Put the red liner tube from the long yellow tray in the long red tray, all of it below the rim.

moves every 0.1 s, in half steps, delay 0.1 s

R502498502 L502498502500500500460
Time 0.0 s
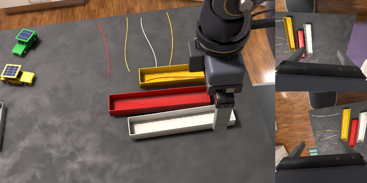C554 R514619441500600500503500400110e578566488 L519625332500600500503500400110e596567349

L502502510500500500460
L501506524500500500460
L499514547
L497522572500500500460
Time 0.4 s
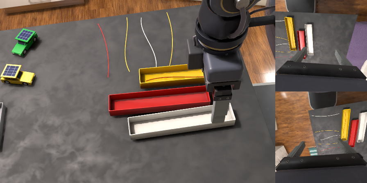C554 R514619441500600500503500400110e577566488 L519626334500600500503500400096e596567349

L495532591500500500460
L496538596500500500460
L495544603500500500467
L495548603
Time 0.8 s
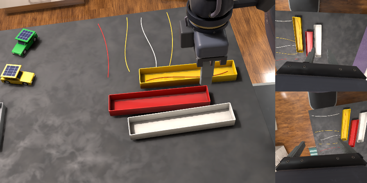C554 R514619441500600500503500400110e577566488 L518634354500600500503500400031e596566351

L494552597
L495558593
L497566590
L496572586500498502500
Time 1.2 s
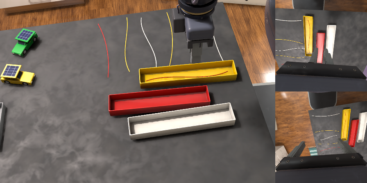C554 R514619441500600500503500400110e577566488 L516646375501600499504499400020e590567354

L496576576
L497574562
L500562543
L501548528
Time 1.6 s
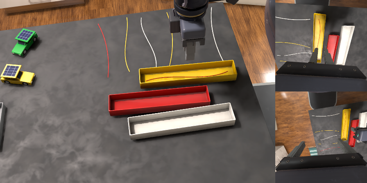C554 R514619442500600500503500400110e577566488 L515662389500600499504499400020e580569359

L500528512
L501510504
hold
hold
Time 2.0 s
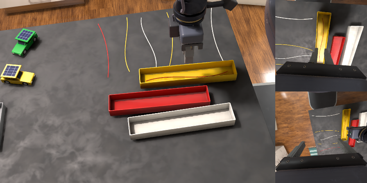C554 R514619442500600500503500400110e578566488 L515667392500600500505500400020e575570361

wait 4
L502496500
hold
hold
hold
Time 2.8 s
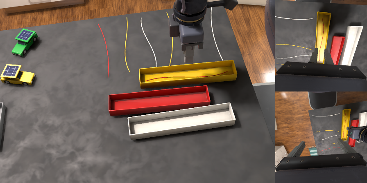C554 R514619442500600500503500400110e577566488 L515667392500600500504500400020e576570360

L502510502500504500496
L502524500500508500500
L502542500500514500500
L502552498500516500500
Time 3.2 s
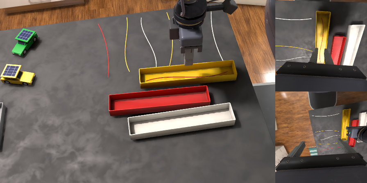C554 R514619442500600500503500400110e577566488 L515670392500600500500500400019e575571360

L500558500500514500500
L500556500500508500500
L502544500
L502532500
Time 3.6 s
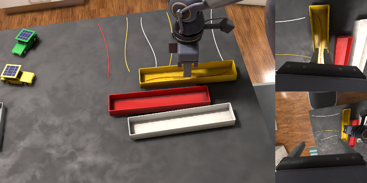C554 R514619442500600500503500400110e577566488 L515683392501600500492500400016e568574361

L502520502500502502497
L502514502500502500497
L502506500500500500500
hold
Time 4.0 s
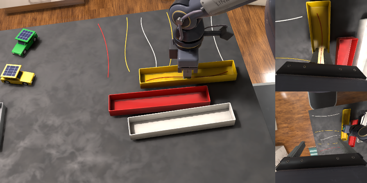C554 R515619442500600500503500400110e578566488 L515687392500600500491500400013e565576362

L502502500500500500497
hold
L502502500500500500497
hold
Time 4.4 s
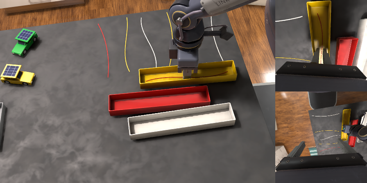C554 R514619442500600500503500400110e577566488 L514687392500600500491500400006e565576362

L502502500500500500497
hold
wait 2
L502492502
L502478502
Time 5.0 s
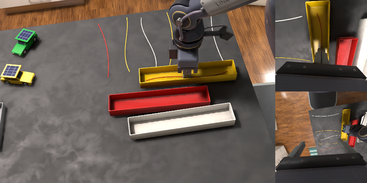C554 R514619442500600500503500400110e577566488 L514687392500600500491500400001e565576362

L502456502
L502440500
L497432494500498500500
L487432486500496500500
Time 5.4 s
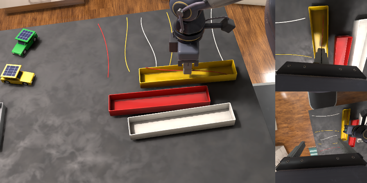C554 R514619442500600500503500400110e578566488 L515681392500600500491500400001e570573361

L472448471500494500500
L459470457500494500500
L452490450500496500500
L449500447500496500500
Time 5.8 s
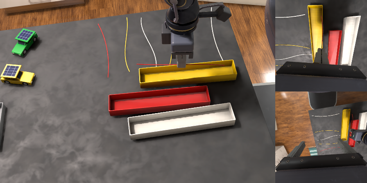C554 R515619442500600500503500400110e577566488 L510668387500600500494500400001e573572359

L452504450500496500500
L457504453498496500500
L465502466498496500500
L477500478
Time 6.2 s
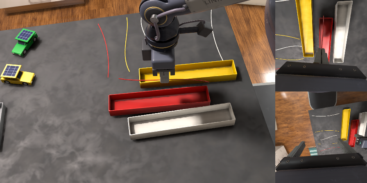C554 R514619442500600500503500400110e578566488 L500668376500600500497500400001e567576357

L490500488
hold
hold
hold
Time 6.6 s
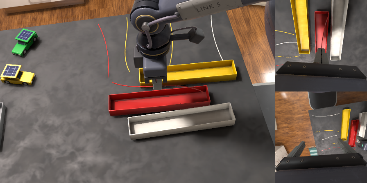C554 R514619441500600500503500400110e578566488 L495669372500600500499500400001e565578356

hold
hold
L502498502
hold
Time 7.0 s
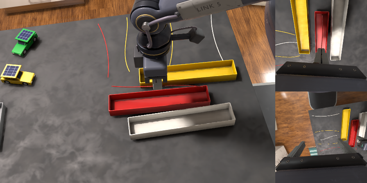C554 R514619442500600500503500400110e578566488 L495669372500600500499500400001e565578356

hold
L502514502
L502532502
L502546500
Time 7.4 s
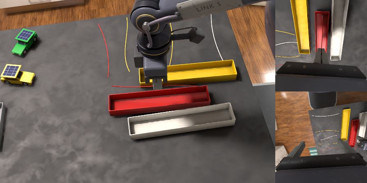C554 R514619442500600500503500400110e578566488 L495670372500600500499500400001e565578356

L500554500
L502552500
L502544502
L502532502
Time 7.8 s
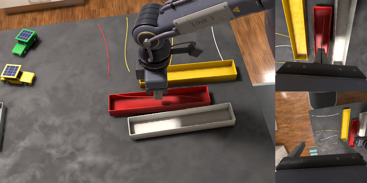C554 R514619442500600500503500400110e578566488 L495681372500600500499500400001e560581357

L502524502
L502512500
hold
hold
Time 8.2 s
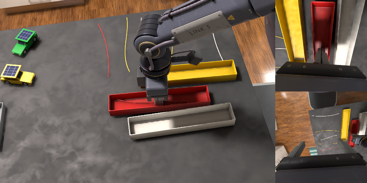C554 R514619442500600500503500400110e578566488 L495686372500600500499500400001e558583357

hold
L500498502500500500513
hold
hold
hold
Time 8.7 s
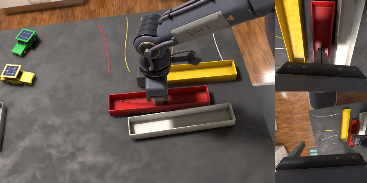C554 R514619442500600500503500400110e578566488 L495686372500600500499500400001e558583357

hold
hold
L502492500
L502482500
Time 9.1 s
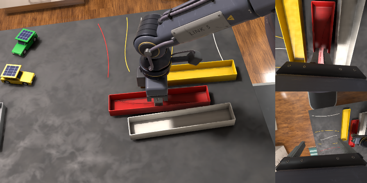C554 R514619442500600500503500400110e578566488 L495686372500600500499500400014e558583357

L502466502
L502448502
L502430500500500500540
L502422500500500500540
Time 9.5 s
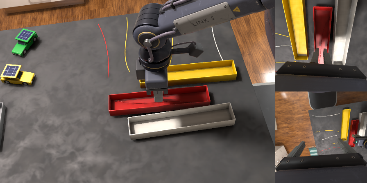C554 R514619442500600500503500400110e578566488 L495678372500600500499500400014e561581357

L500420502500500500540
L500428502500500500540
L502438500500500500540
L502458500500500500533
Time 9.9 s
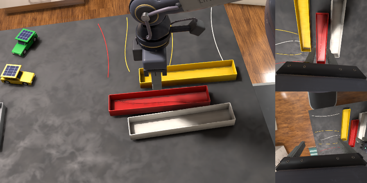C554 R514619442500600500503500400110e578566488 L495662372500600500499500400044e567576357

L502474500
hold
hold
L502500502
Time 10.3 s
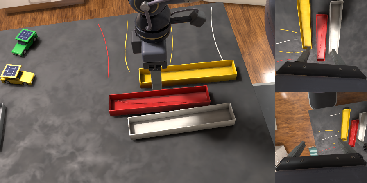C554 R514619442500600500503500400110e578566488 L495657372500600500499500400070e569575357

hold
hold
hold
hold
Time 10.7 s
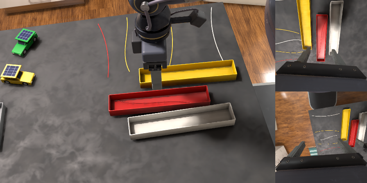C554 R514619442500600500503500400110e578566488 L495658372500600500499500400070e569575357

hold
hold
hold
hold
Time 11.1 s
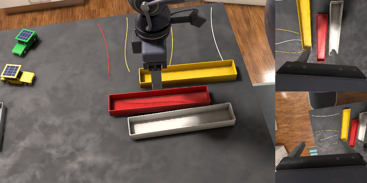C554 R514619442500600500503500400110e578566488 L495658372500600500499500400070e569575357

done
